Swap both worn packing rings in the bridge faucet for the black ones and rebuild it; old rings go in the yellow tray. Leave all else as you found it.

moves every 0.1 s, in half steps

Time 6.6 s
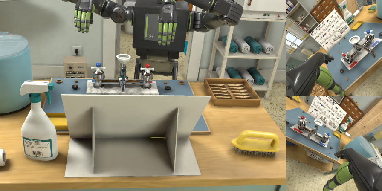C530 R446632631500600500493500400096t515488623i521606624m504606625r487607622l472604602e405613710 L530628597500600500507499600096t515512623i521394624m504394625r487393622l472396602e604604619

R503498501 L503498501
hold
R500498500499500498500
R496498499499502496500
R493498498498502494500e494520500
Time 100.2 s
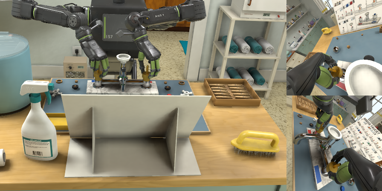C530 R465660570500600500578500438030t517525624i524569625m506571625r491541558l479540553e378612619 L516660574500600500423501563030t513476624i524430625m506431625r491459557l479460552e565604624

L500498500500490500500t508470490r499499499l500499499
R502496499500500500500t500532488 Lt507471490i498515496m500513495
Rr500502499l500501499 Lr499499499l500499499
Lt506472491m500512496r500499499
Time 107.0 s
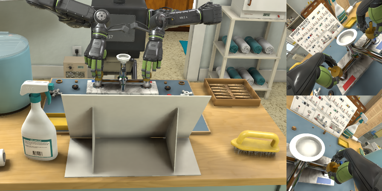C530 R465660570499600500492500400030t517525624i524569625m506571625r490540562l479539556e396598615 L516660573499600500508500600030t514476624i524430625m506431625r490460562l479461556e587611637

R498498501499400498500l500500497 L496498501500400500500r500500497l500500497e429454461
R498498501499398498500t501534487m499483494r500500497 L496498501502400499500t506466487m499517494r500500497l500500498
R498498501499402498500 L498498501502402499500t506468488i497517495m499515494l500500498
R498498501500410500500t501532488i497485496m499484494r500501497l500501498 L498498501502408499500t506470490i498516496m499514495r500499497l500499498e417478461
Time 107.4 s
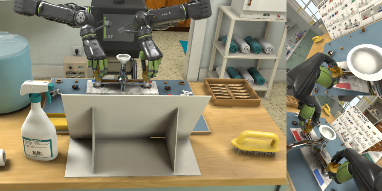C530 R465660570499600500554500416030t517525624i524568625m506570625r490540559l479539554e381608619 L516660573499600500447500585030t513476624i524431625m506431625r490460559l479461554e572603629

R500498500499426498500t500531489i498486496 L498498501499426498500t506472491i498514496m499513496l500499498
R500498500499458498500t500530489m500485495l500501498 L498498501499458498500m499512496
Ri498486496r499501499l500501499 Lt506473492r499499499l500499499
Rt499530490l500501499 L500498500l500499499
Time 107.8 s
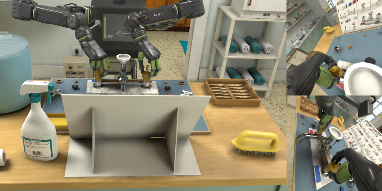C530 R465660570500600500579500439030t517525624i524569625m506571625r490541557l479540552e378613618 L516660574501600499421501562030t513476624i524430625m505431625r490459557l479459552e563601625

Lt507474492
R500498500500500500500t499518495i499492498m500491497 L500498500501498502500t504483496i499508498m500507498
R499498498500494500500t500503500i500498500m500498500 L500498500501492502500t500497500i500501500m500501500
R499498498500504500500t500498500i500502500m500502500l500499500 L498498501502502499500t499501500i500498500m500498500r501500500l500501501
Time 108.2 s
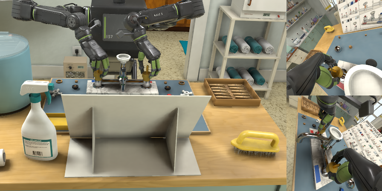C530 R465660570500600499580500441032t517523625i524569626m506571626r490541557l478541551e378614618 L516660573500600499420500560033t513478625i524430626m505431626r490459557l478459551e563601624

R500498500502538499500t500497500i500504500m500504500r501500500e508472506 L498498501502540499500t500503500i500496500m500496500
R501498502502570499500t500497500i500504500m500505500 L498498501501572502500t501505500i500495500m500495500r500501502
R503496503500588500500t500498500m500503500 L501498504500586500500t501504500m501496500r500500504l501501504e573516534
R503496503498594501500m500499500 L502498506500592500500t501501500i500499500m501498500r500501503l501501503
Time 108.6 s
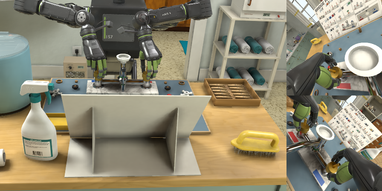C530 R465660570500600500540500408040t517520625i524573626m506576626r491541557l478540552e381606619 L515660573501600500460500592042t514482625i524425626m506426626r490459560l478460554e572603629

R503498501498598501500t500498500m500498500r500499501l501500501 L501498504500598500500i500501500m501500500r500499505e578530543
R501498502500602500500t499499500r499500503l501499503 L503500501500602500500t501498500l500500502
R501498502501602502500r499499504 L501498502501602502500r499500504
R501498502501598502500t499501500m501500500l500499506e597470480 L501498502499596503500
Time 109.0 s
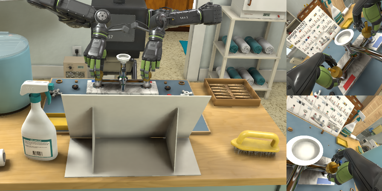C530 R465660569500600500468500405040t516519625i524574626m506573625r490541560l479539554e397597615 L516660573501600501533499595040t515481625i524426626m506426626r490459564l478460557e587611637

R501498502501590502500t499501500r500499505 L500496500499588503500l500500502
R499498503500560500500 L498496501499560503500r500500502
R499500503500524500500r500501503
Rr500500502l501500501 L497498503500504500500l501500501
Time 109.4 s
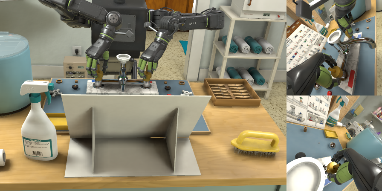C530 R465660569500600499437499422039t516520625i524574626m507574625r490540564l478539558e409595613 L516660573500600500563500578039t515480625i524426626m506426626r490459566l478461558e591617639

Ll501500501
L499498503500500500500
Rr500500501 L500498500
R499498503500502500500t500506500i499494500m500495500 L500498500500502500500t500494500i500506500m500506500
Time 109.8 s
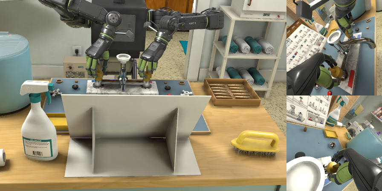C530 R465660569500600499437499422039t515520625i524573626m507574625r490540566l479539559e410595613 L516660573500600500563500577039t515480625i524426626m506426626r490459566l479461559e591618639

R499498503500508500500 L498498501500508500500
R498498501500514500500t500506500i500494500m500498500 L497498503500512500500t500498500i500506500m500506500
R499498503500512500500t500510498i499495499m500495498r500500499 L499498503500512500500t500494499i499503499m500502499
R499498503500494500500t502524493i499489497m499489496r500500497l500501498 L499498503500494500500t502480495i498508498m500508497r500500497l500500499e499490503
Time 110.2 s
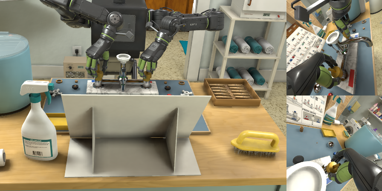C530 R465660569500600499432499427033t514523625i524570626m507572626r490540566l479539559e411595613 L516660573499600500568500573034t515479625i524430626m506430626r490459566l479461559e591619638

R499498503500456500500t505536486i498483494m499483493l500500497 L499498503500458500500t503467489i498514496m499514494l500500497
R497498503500426500500i498482494m499483493r500500497l501500497 L499498503500428500500t503463486i498518495m499517493r500500497
R496496501500412500500t505536486i497480494m500481493r500500497l501501498e420512519 L496498501500412500500t503465487r500500497
R498496501500406500500r500500497l501501498 L498498501500404500500t503465487i497519494m500518493r500500497l501499498
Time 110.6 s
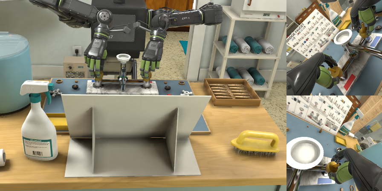C530 R465660570499600500471500404031t516524624i524570625m506570625r490540562l479539556e399596615 L516660573500600500530500595031t514476624i525431625m506430625r490459563l479460556e588612638

R500496500500402500500r500500497l500500498 L498498501500400500500l501499498
R500496500500400500500t503535487i498481495m499483494r500500497l500500498 L500498500502398499500t504466488i497517495r500500497l501499498e425454460
R501498502499400498500t503533488i498482495m499485495l500500498 L500498500502400499500t504469489i498515496m499516494l500500498
R501498502499406498500t502531489i498483495r500501498l500501498 L501498502500406500500t505470490i498514496m499515494r500499497l500500498
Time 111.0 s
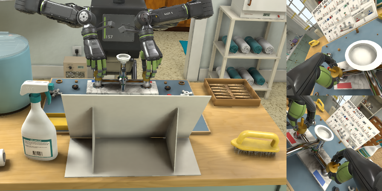C530 R465660570500600500550500414031t516524625i524570626m505570625r490540559l479540553e382605619 L516660573500600500450500587031t513477624i525431625m507430625r490459560l479460553e574603630

R501498502500410500500t502530490i498484496m500487496r500501498l500501498 L501498502500410500500t505471491m499514495r500499497l500500498e422482463
R503498501498434501500t502528491i498485496 L501498502500434500500t505472491i498513496l500499498
R503498501497470499500m500488496r500501499l500501499 L501498502502470499500r500499498
R503498501t501527491i498486496l500501499 Lt505473491
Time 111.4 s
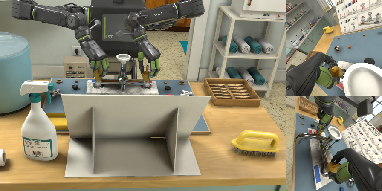C530 R465660570501600500579499438031t516524625i524570626m505569625r490541557l478541551e378613619 L516660573500600500422500562031t514477624i525431625m506430625r490458557l478459551e563601625

Rt501526492m500489496r499501499
Lt504474492i497512497m499513495r500499499
R501498502501496502500t500513497i499494498m500495498 L501498502500496500500t502487497i499506499m500506498
R501498502501490502500t501500500i500501500m500501500r501500501 L501498502500490500500t499500500i501500500m500499500r500501500
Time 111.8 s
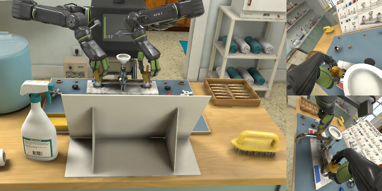C530 R465660570500600500580500440032t516523625i524571625m505570625r490542556l478542551e378613619 L516660573500600500421500561032t514477624i524431625m506430625r490457556l478459551e562601625

R501498502500512500500t500498500i500502500m500502500 L501500502500512500500t500502500i501498500m500498500r500501500
R501498502500552500500t500496500i500504500m500504500 L501500502500550500500t500504500i500496500m500496500
R503498503501578502500t499496500i500504500m500504500 L503498503501576502500i500496500m500496500e565508530
R506498504499588503500t500497500 L504498505501588502500t500503500i500497500
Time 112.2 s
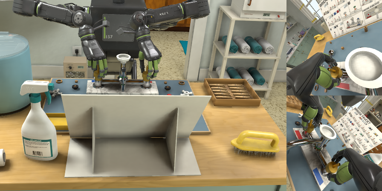C530 R465660569500600501551501414041t516519625i524575625m505574625r491542557l478542551e380608619 L515660573500600501449500586040t514481624i525427625m506425626r490458556l478459551e569602628

R503496503498594501500t499498500i500500501m500501500r499499502l500499501 L503496503498594501500i499499500m500500499r500500503l500501502
R501498502500600500500t499501500i500499500m501499500r499499504l500498505 L501498502498600501500t501500500m500501500r500501503l501502505e578538541
R500498500500602500500m501499500l500498504 L501498502500602500500t501499500r500501507l500501504
R500498500500602500500l501498504 L501498502500600500500
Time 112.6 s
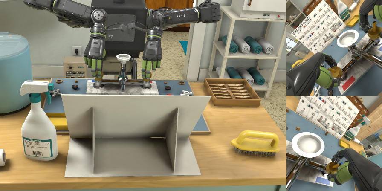C530 R465660569501600500481500402040t515519625i524574625m506574625r490540561l478540555e394599616 L516660573501600501520499598041t515482624i524426625m506426625r490460561l478460555e585609636

R500498500501596502500r500501504l501499504 L501498502499594503500l500500502
R499500503501582502500 L500496500499582503500t500499500r500500502e525536511
R499500504501548502500l500501503 L500496500499548503500r500500502
Rt500501500r500500502l500500502 L496496501498518501500l500500502
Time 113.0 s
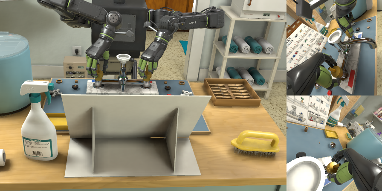C530 R465660569500600499438500421040t515519625i524574625m506574625r490541564l479539558e409596612 L516660573500600500562500578040t515481625i524426625m506426626r490460564l478460557e591616639

Rl500500501 Lr500500502
R497498503500500500500r500499501
Ll501500501
R498498501500502500500t500506500i500495500m500495500 L500500500501500502500t500495500i500505500m500506500l501501501
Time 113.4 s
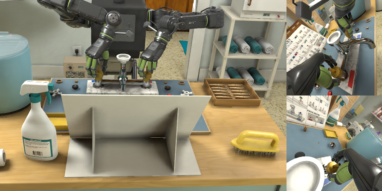C530 R465660569500600500437500422039t515520625i524574625m506574625r490540566l479539559e409596612 L516660573500600499563501577039t515481625i524426625m506426626r490460566l479460559e591616639

R498498501500508500500 L500500500500506500500
R499498503500512500500t500506500i500495500m500495500 L499498503500512500500t500495500i500505500m500506500
R499498503500512500500t500503499i500499500m500498499 L499498503500512500500t500498499i499502499m500501499
R499500503500500500500t502517496i499493498m500492497r500500499l500500499 L499498503500500500500t501484496i499508498m500507497r500500498l500500499
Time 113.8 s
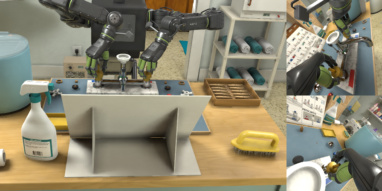C530 R465660569500600500432500427034t515522625i524571626m506572626r490540566l479539559e411596612 L516660573499600500568501573034t515479625i524429625m506430626r490460566l479461559e591618639

R499498503500464500500t503529490i498486496m499485494r500500497l501500497 L499498503502466499500t502471491i498514496m499513495r500500497l500500497
R499498503500432500500t504536486i498482495m499482493e439502514 L499496503502432499500t503464487i498518495m499517493l501500497
R499496503500414500500i498483495m499482493r500500497 L497496503500414500500t504466488r500500497
R496496501500406500500m500481493r500500497l501501497 L497498503500406500500i497519494r500500497l501499497
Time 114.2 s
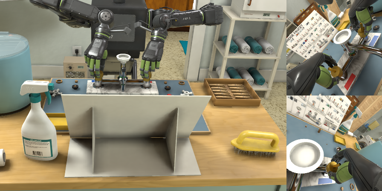C530 R465660570499600500476500403030t516525624i524570625m506571625r490540562l479539557e400597614 L516660573499600500525500597030t513475624i524430625m505431625r491460563l480461556e589612638

R498496501499402498500i498483495 L496498501500402500500
R498496501499402498500t502534487m500482493r500500497 L498498501500400500500t506466487r499500497
R498498501500400500500t501533487r500501497l500500498e429544520 L498498501500398500500i498519495r499500497l500500498
R500498500500404500500t501532488i498484496m499483494l500500498 L498498501502404499500
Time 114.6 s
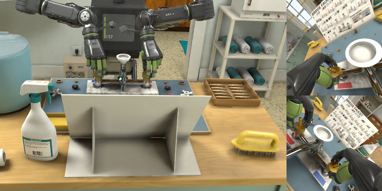C530 R465660570499600500547501412030t517525624i524569625m506571625r490541559l479540553e383606618 L516660573499600499453500588030t513476624i524430625m505431625r490460559l479460553e576605630

R500498500499410498500t501530489i497485496m500484494r500501497l500500498 L500498500502408499500i498518495m500516494r500499497l500500498e417476463
R500498500499428498500t501529490i498486496m500485495l500501498 L500498500501428497500t506467488l500499499
R500498500499462498500t500528490i498487496m500486495r499501498 L500498500499462498500t506468489i497517495m500514495l500499499
Lt507470489i497516495r500499499
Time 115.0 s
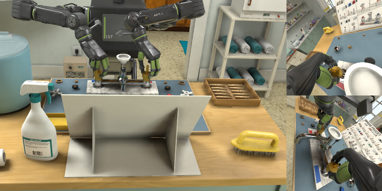C530 R465660570500600500579499438030t517524624i524569625m506570625r490542556l479541551e378613618 L516660573500600499422501562030t512476624i524431625m505431625r490459557l479459552e563601625

Rt500527491r499501499l500501500 L501498502t507471490i497515496m500513495r500499499l500499499
Rt500529490r500501499 Lt507471491
R500498500500498500500t500517496i499493499m500492498r500501500 L500498500503498501500t503483496i499508498m500507498
R500498500500492500500t500502500i500499500m500499500r500499500l500499500 L500498500503492501500t499498500i500501500m500501500l500501501
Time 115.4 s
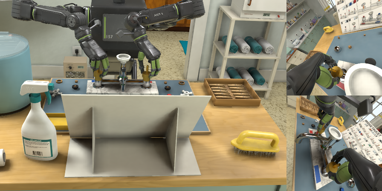C530 R465660570500600499580499440031t517524625i524569625m506571625r490543556l478542551e377614618 L516660573500600500421500561031t514477624i524430625m505431625r490458556l478459551e563602625

R500498500501506502500t500498500i500502500m500502500r500499500 L498498501500506500500t499502500i501498500m500498500r500501501
R501498502501542502500t500497500i500504500m500504500 L498498501500542500500t500503500i500496500m500496500
R501498504500574500500t499497500i500504500m500504500 L501498502500572500500t500504500i500496500m500496500
R503498503500588500500e538446500 L501498504500588500500e574516536
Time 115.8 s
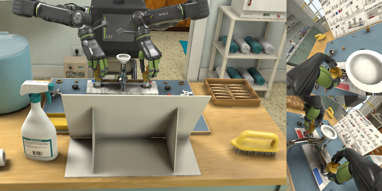C530 R465660569500600500554500416039t517520625i525574626m506575625r490541556l478540551e379609619 L515660573500600500446500584039t513481625i524426626m505427625r490459557l478460552e569603627

R503498503500594500500t500497500m500499500r500500501l501500501 L502500506500594500500i500499500m500499500
R503496503500598500500t499499500i499500500m500499500r500499502l501499503 L501498504500598500500t501501500r500500502l501500502
R503498501500602500500r500499506 L501498502500602500500t502499500m501500500r500501506l501500503e571542539
R500498500500602500500t499501500r500499504l501499506 L501498502500602500500l500501503
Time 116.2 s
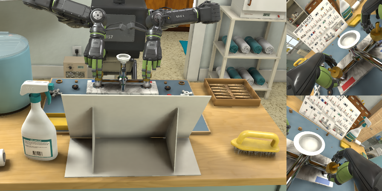C530 R465660569501600500484500401040t516519625i524574626m506574625r490540560l479540554e393599616 L516660573501600500516500599041t514482625i524426626m506427625r490460561l479460554e585609635

R499500503501596502500r500500503e595470480 L501498502501596502500r500500503l501502503
R499498503501588502500r500500502 L500498500499588503500t501499500r500500502l501502503
R501498502501558502500t499501500r500500502l500500502 L500496500499556503500r500500502
Rr500500502l500500502 Ll500500502
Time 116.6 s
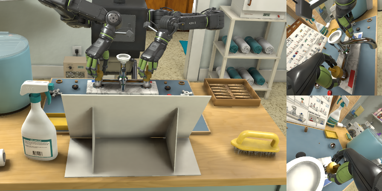C530 R465659569500600499438499421039t516519625i524574625m506574625r490540563l479539558e409595613 L516660573500600500562500579040t515481625i524426626m506427625r490460564l479462557e591617638

Rr500500502 L497496503500504500500r500500502
Rr500500502 Lt500499500
Rr500500502 Ll500499501
R499498503t500506500i500495500m501495500 Lt500495500i500505500m500505500l500499501
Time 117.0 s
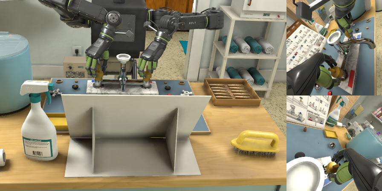C530 R465660569499600499437499422039t515520625i524574626m506574625r490540565l479539560e410595613 L516660573500600500563500577039t515480625i524426626m506427625r490460566l479461559e591618639

R499498503500506500500 L498500501500506500500t500494500i500506500
R499498503500514500500t500506500i500495500m500495500 L498498501500512500500m500505500l500500501
R499498503500514500500t500507498m500497498 L499498503500512500500t500494499m500502499
R499500503500504500500t502520494i499491497m499491496r500500498l500500498 L499498503500504500500t501480495i499508498m500508497r500499498l500500498
